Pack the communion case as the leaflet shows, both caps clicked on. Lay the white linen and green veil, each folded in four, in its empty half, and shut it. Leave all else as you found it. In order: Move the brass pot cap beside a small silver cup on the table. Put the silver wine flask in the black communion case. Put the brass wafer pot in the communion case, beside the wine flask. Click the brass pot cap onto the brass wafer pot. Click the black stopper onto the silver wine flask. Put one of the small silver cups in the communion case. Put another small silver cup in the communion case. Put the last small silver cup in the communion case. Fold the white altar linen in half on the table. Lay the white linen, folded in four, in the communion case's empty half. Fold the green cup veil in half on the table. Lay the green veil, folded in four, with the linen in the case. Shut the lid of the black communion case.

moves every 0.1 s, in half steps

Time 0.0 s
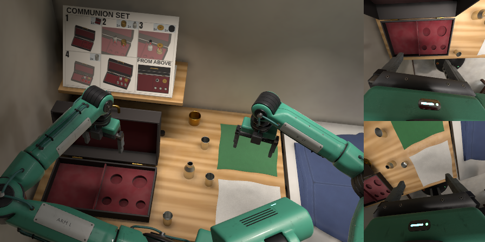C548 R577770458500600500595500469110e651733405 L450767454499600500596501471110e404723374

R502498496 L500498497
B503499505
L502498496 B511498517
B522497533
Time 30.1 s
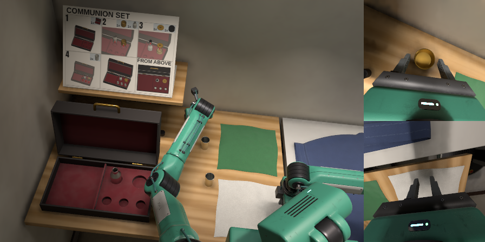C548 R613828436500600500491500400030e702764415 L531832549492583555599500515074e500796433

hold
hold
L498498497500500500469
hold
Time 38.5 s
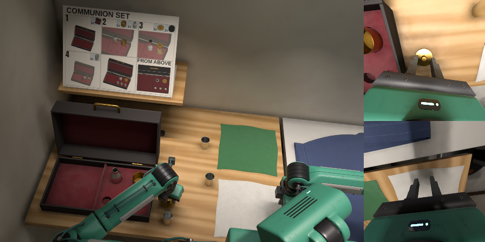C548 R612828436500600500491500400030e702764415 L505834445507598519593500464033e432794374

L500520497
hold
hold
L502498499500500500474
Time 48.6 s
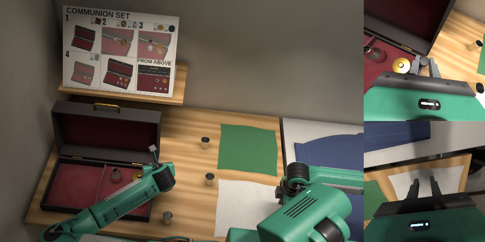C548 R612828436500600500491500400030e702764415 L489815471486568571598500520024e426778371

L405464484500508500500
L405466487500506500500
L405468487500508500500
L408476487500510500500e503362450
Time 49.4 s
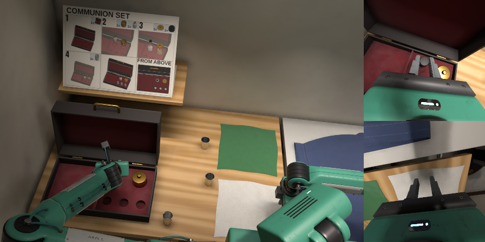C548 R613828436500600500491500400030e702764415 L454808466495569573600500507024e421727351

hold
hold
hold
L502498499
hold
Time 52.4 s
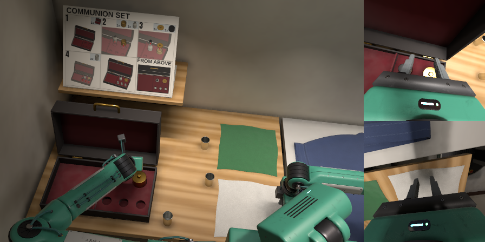C548 R613828436500600500491500400030e702764415 L471808472502573568600500497053e419745358

L605498503493510500500
L606504500493510500500
L605508503496512501500
L606510507494512502500
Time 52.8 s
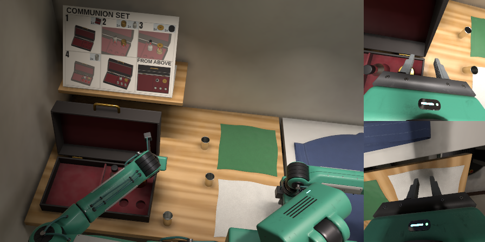C548 R612828436500600500491500400030e702764415 L493810473507577564599500489053e424773369

L602510515491512502500
L601510524491514502500
L597512535491514502500
L593512543490516503500
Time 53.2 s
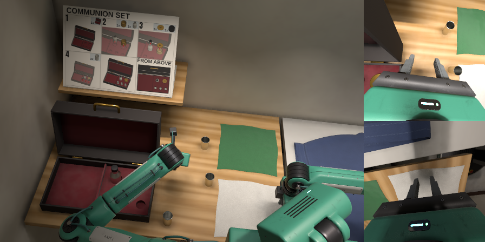C548 R612828436500600500491500400030e702764415 L514813480512581557598500479053e438793388

L584512554490518503500
L576512563488518504500
L569514571488520504500
L564516572488520504500
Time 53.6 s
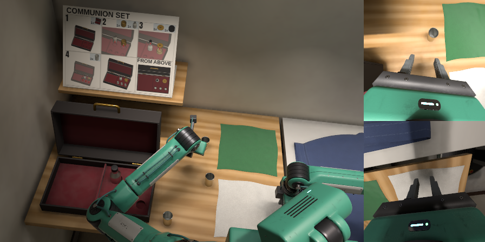C548 R613828436500600500491500400030e702763415 L531817494517587547594500465053e455799407

L555518566486520505500
L548518557488520507500
L531518537491518504500
L516514518494512502500
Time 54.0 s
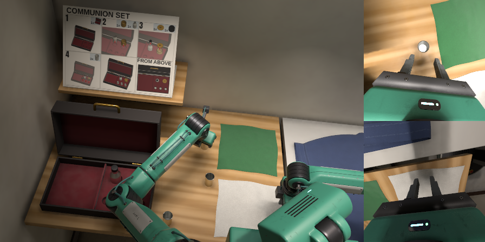C548 R613829436500600500491500400030e702763415 L539821505519591537588500453053e469798419

L504506505
L500500500
hold
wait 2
L502516516
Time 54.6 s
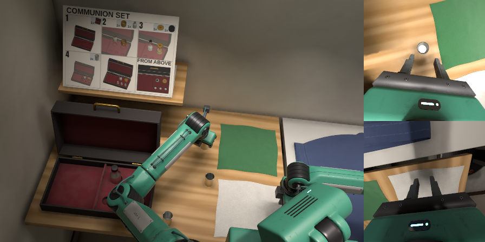C548 R613828436500600500491500400030e702763415 L540822506520591535587500451053e470798420

L505534534
L509538536
L512528526
L508514511501500502500
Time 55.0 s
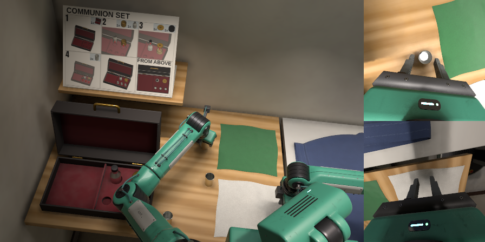C548 R613829436500600500491500400030e702763415 L541829513520592535587500451053e475800422

L504502502
hold
L499496498500500500471
hold
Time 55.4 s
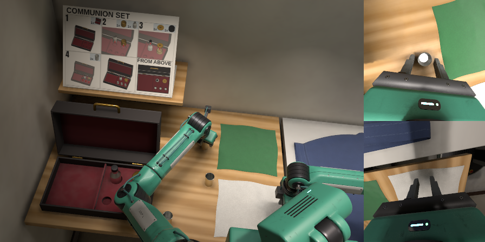C548 R613828436500600500491500400030e702763415 L542830513519592535587500451052e475800422

hold
hold
L499494496
L494478485
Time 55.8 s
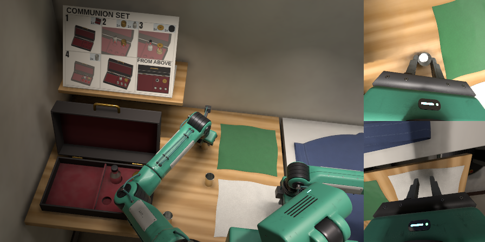C548 R613829436500600500491500400030e702763415 L541829513519592535587500451035e475800422

L484460469500498500500
L471450445
L459452426500498500500
L453458415500496500500e431488455
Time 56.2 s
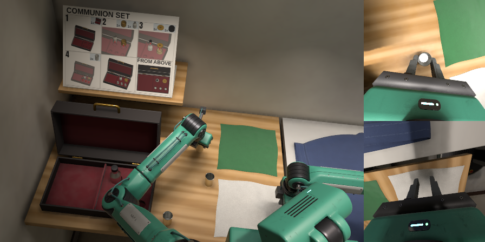C548 R613828436500600500491500400030e702763415 L534819500519591536588501453035e466798417

L451464412
L448468411499498498500
L442470413499498498500
L436472418
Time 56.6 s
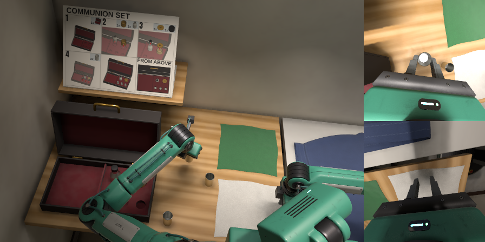C548 R613828436500600500491500400030e702764415 L524813484519591537589500454035e450794404

L432472424498498501500
L424474430
L419476436500498500500
L414478442499498498500
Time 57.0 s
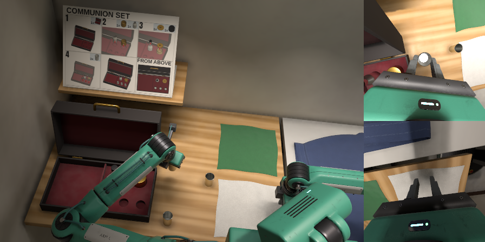C548 R612828436500600500491500400030e702764415 L505807468518591537590500456035e434785387

L412478446
L407480453498498501500
L405482457
L405482461500498500500
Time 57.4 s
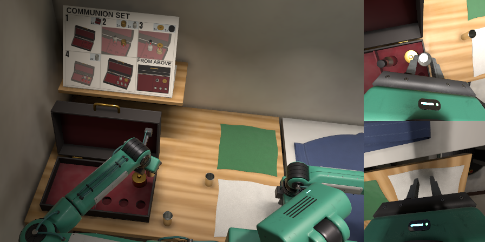C548 R612828436500600500491500400030e702764415 L485804458518592536590500456035e421762366

L404484462e487336417
L404492462
L403498461
L404510460500498500500
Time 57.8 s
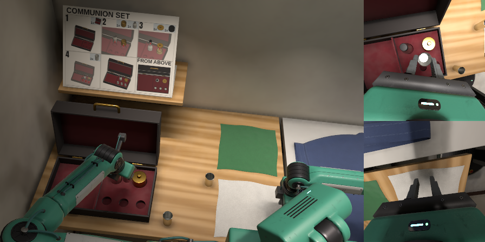C548 R613828436500600500491500400030e702764415 L464803450518591537590500457035e421729349

L410522458
L426540458501498502500
L444550462
L467546470
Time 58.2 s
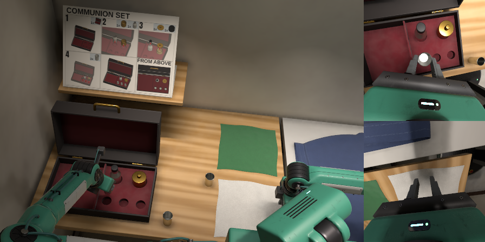C548 R612828436500600500491500400030e702764415 L449812442517591537591500458035e423719341

L486534481498498501500
L496518491
hold
hold
hold
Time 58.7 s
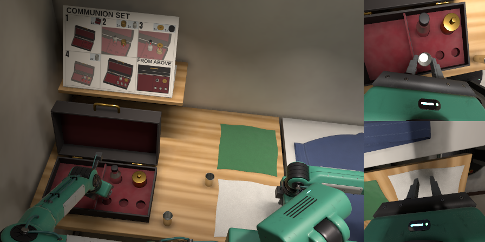C548 R612828436500600500491500400030e702764415 L447816441516592537591500459035e423720341

hold
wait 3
L504512495
L504530492
L502536493
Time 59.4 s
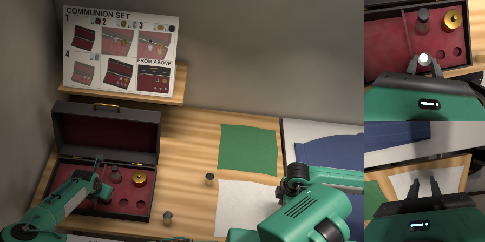C548 R613828436500600500491500400030e702764415 L448819440517591537591500459035e423721342

L501534494
L502530496
L502524496
hold
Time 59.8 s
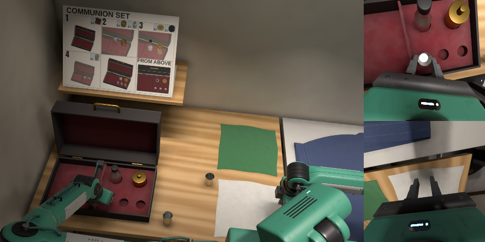C548 R612828436500600500491500400030e702764415 L448826440517591537591500459035e422724345

L500500497
L502498499
hold
L502498499500500500511
hold
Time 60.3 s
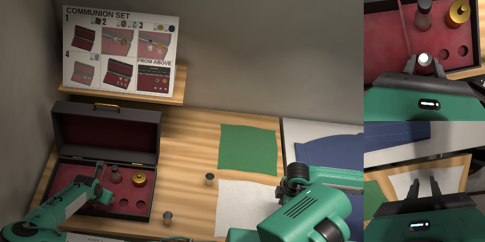C548 R612828436500600500491500400030e702764415 L448827440516592537591500459046e422724345

hold
hold
L503492498500502500500
L506472498500506500500
L512448499500512500500
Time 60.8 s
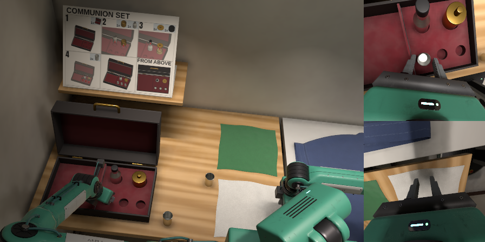C548 R612828436500600500491500400030e702764415 L448825440517592536590500457046e422723344

L535432506500520500500
L560432517500528500508
L582450528500530500500
L595472536498530501500
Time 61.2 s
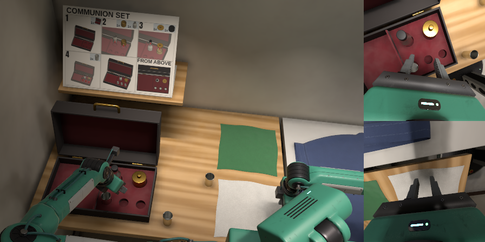C548 R613828436500600500491500400030e702764415 L462811445524592531579500439054e422725344

L599490538498528501500
L601498537500528500500
L601500534500526500500
L603502530501524502500
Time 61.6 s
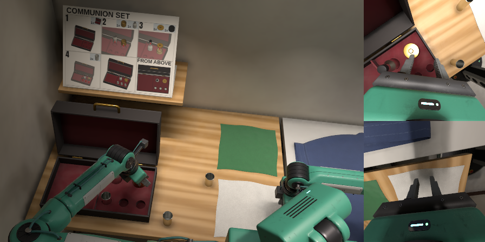C548 R612828436500600500491500400030e702764415 L484811453529592525565500424054e419747358

L607502525501524502500
L606502520500524500500
L606504515500524500500
L607508509500522500500
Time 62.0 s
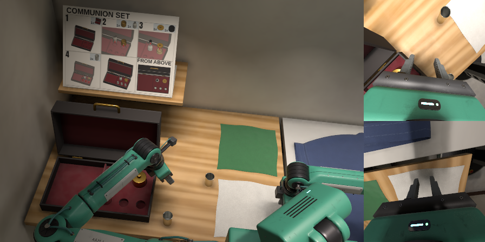C548 R612828436500600500491500400030e702764415 L507813457533592519550500414054e426774376

L606516507500522500500
L602522508501520502500
L591532511501518502500
L580540512500514500500
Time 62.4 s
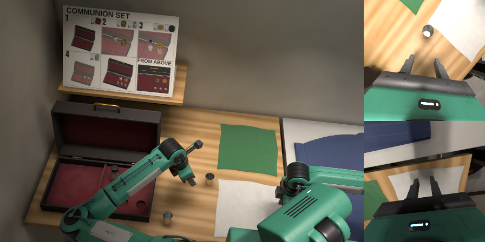C548 R613828436500600500491500400030e702764415 L527819460535593514537500407054e438789392

L557536509500510500500
L535524506500506500500
L517512502500504500500
hold
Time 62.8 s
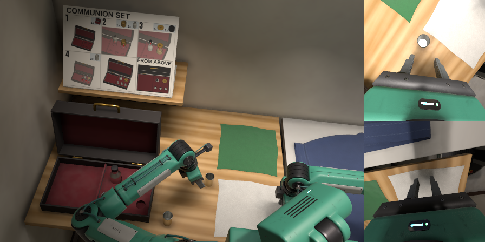C548 R613828436500600500491500400030e702764415 L534824461535593512533500406054e445795398

hold
hold
hold
L513508510
L527518522500498500500
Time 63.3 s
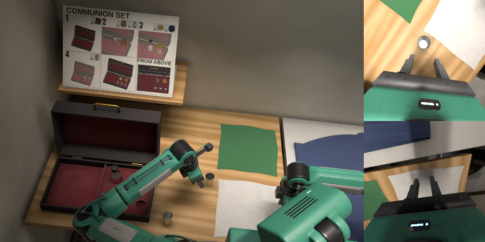C548 R613828436500600500491500400030e702764415 L535825462535593512533500406054e446796398

L539520525
L544518519
L537514512
L526510508
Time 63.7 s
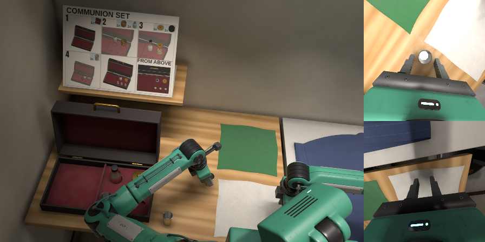C548 R613829436500600500491500400030e702764415 L543829467535593512534500406054e453800404

L515504504
hold
hold
L500498497500500500471
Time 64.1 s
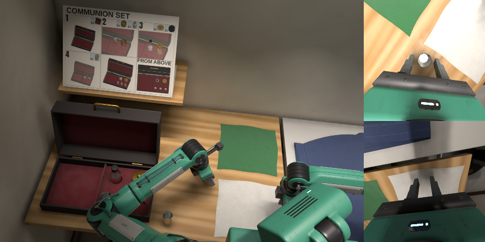C548 R613828436500600500491500400030e702764415 L545830468535593512534500406054e455801405

hold
hold
hold
L498494497
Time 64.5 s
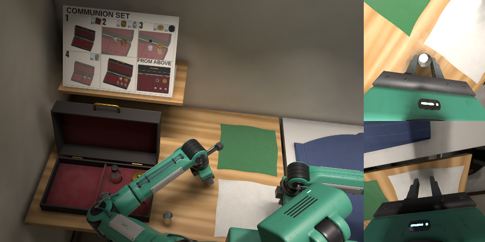C548 R613828436500600500491500400030e702764415 L545830467535593512534500406035e455801405

L483480490
L466462481502504499500
L443454465502508499500
L427456453500510500500
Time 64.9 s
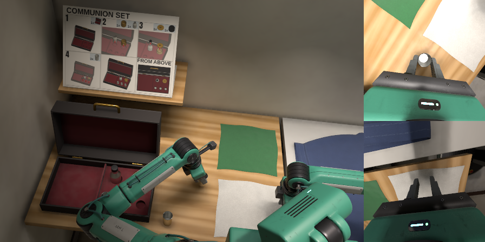C548 R613829436500600500491500400030e702764415 L538824464536593512531500405035e448796401

L413464451500508500500e428444439
L406472456500506500500e428440429
L403476461498504501500e432434424
L402478464498504501500
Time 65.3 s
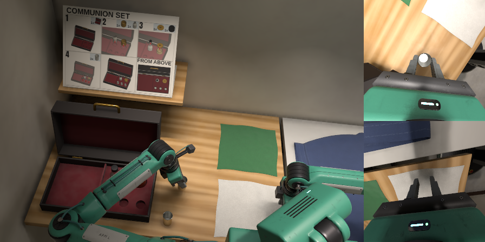C548 R612828436500600500491500400030e702764415 L515817453536593510526500404035e432783385

L401480465
L401480465500502500500
L400480468
L400482468500502500500
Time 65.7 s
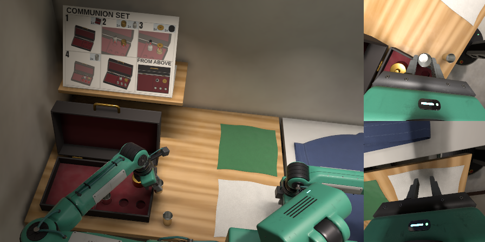C548 R612828436500600500491500400030e702764415 L493813446536593509525500403035e421762367

L400488468
L400492468501502502500
L404502470e503412450
L412510474498502501500e504444462
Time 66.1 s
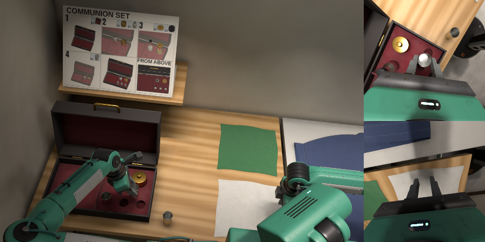C548 R613828436500600500491500400030e702764415 L472813440536593509523500403035e419737353

L436516481500502500500e505470484
L460518487
L484510492
hold
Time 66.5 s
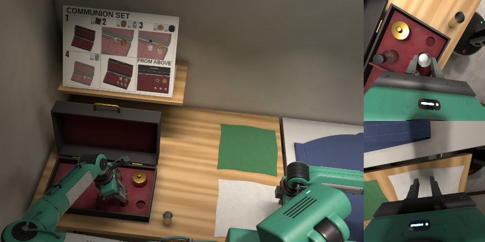C548 R612828436500600500491500400030e702764415 L464816438537593509523500403035e420732350

hold
hold
hold
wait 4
L500514500
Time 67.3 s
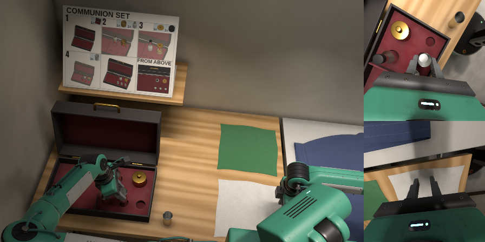C548 R612828436500600500491500400030e702764415 L464816438536593509523500403035e420732350

L500532500
L500540500
L500536500
L502530499
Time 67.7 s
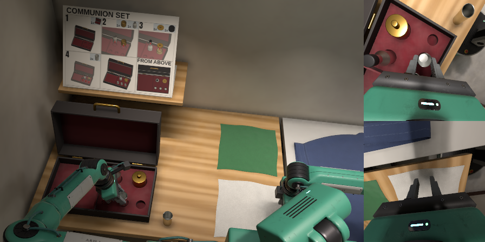C548 R612828436500600500491500400030e702764415 L463825439537593509523500403035e420736352

L503524498
hold
L500502497
hold
hold
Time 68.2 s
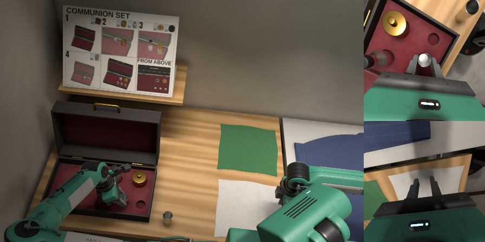C548 R613828436500600500491500400030e702764415 L464827439537593509523500403035e419737353

L502498499500502500511
hold
hold
hold
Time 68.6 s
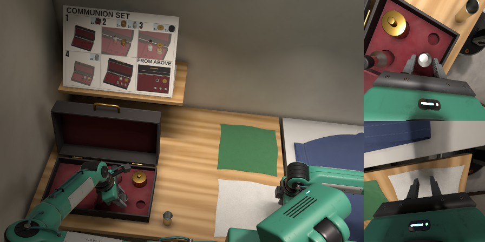C548 R612828436500600500491500400030e702764415 L464827439537593508522500402046e419738353

L508486497500502500500
L516464495502508496500
L536456491503516490500
L560468483502522486500
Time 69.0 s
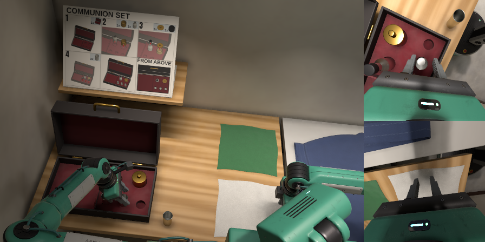C548 R612828436500600500491500400030e702764415 L469821438542591506514500401046e420736352

L578488474501528484508
L584502469501530482500
L583506460500528483500
L578498451498526484500
